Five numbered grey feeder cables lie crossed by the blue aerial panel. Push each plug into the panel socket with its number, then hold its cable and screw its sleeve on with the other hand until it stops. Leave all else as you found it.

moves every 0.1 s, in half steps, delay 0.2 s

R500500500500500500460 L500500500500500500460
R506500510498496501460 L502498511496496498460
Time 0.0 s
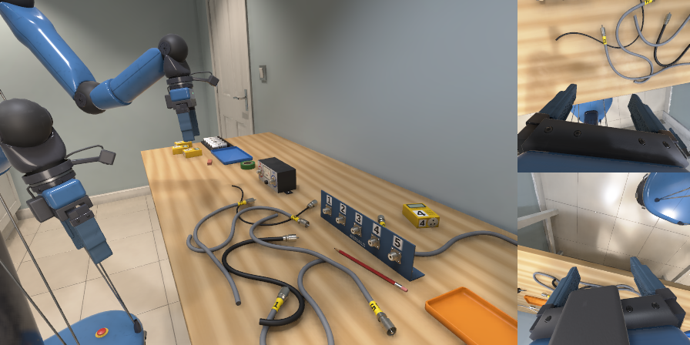C520 R423574366523597501430516569094e344535407 L451547460510599491506490401094e374519488

R518500526496490505460 L503496528491488493460
R533498548492482510500 L506494552487480489500
R547498567489474513460 L511494577481472484460
R556498578488468514460 L514492589476468479463
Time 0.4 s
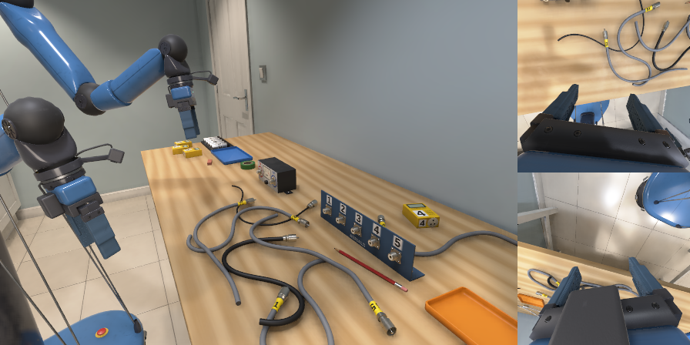C520 R426574370520598500426516565082e345535406 L452547464514598487512486402081e373520490

R557496583486466515467 L516490596475464478500
R556494585485468514500 L517490597475462478500
R554492586486470511500 L516490596475464478500
R550490587486470511500 L516488596477462477500
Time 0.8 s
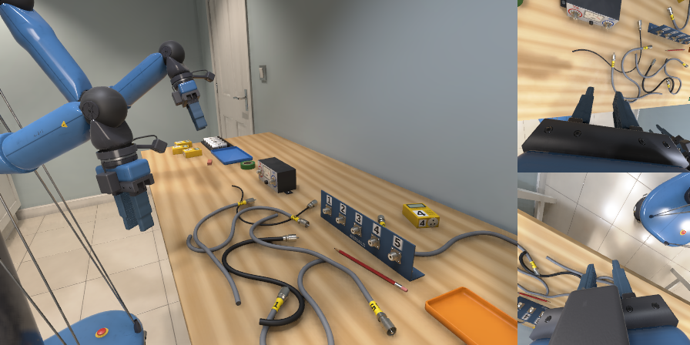C520 R438573387510599492411512543027e354536401 L455545485534591476532465412036e364526501

R546488589486470511500 L515488598476462475500
R544486593485470509500 L515488598476462475500
R541486592484472508500 L515488594478464476500
R538484594484474505500 L511490577483470480500
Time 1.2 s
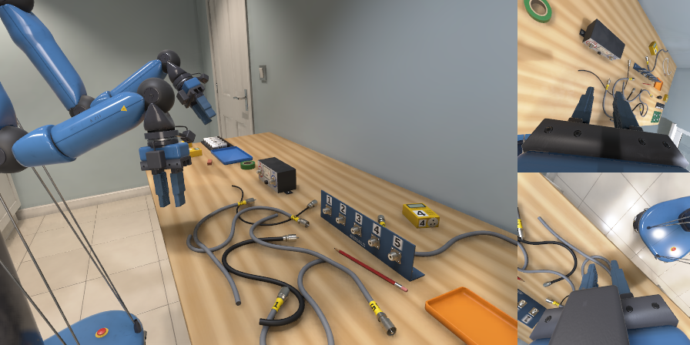C520 R450571407504598482402508520027e369535403 L459542506557578473547442433036e355530509

R533482594486474504500 L508492556487478487500
R529480595484472505500 L505494532493488492500
R527478596483472503500 L502498511498496497500
R524476598484474500500
